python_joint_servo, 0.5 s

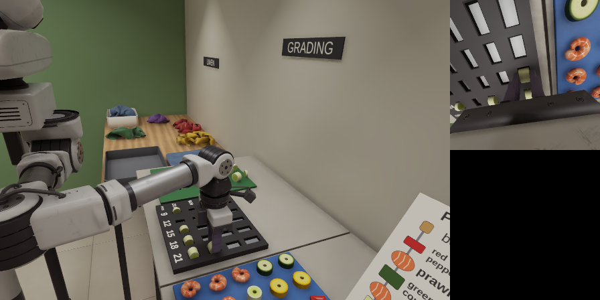R joints 95 93 -86 116 -85 92 21, 591 -261 33, 1 1 -100, 1 -100 -1, 20. Torso joints 635. Base. Camera 408 -770 492, 35 87 -36, 93 -36 3
arm.servo_j([1.660, 1.620, -1.493, 2.032, -1.489, 1.612, 0.368])
arm.gripper.move(0.020)
torso.move(0.635)
base.move(0.000, 0.000, 0.000)

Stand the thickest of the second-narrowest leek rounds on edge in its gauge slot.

arm.servo_j([1.661, 1.621, -1.491, 2.032, -1.487, 1.612, 0.368])
arm.gripper.move(0.031)
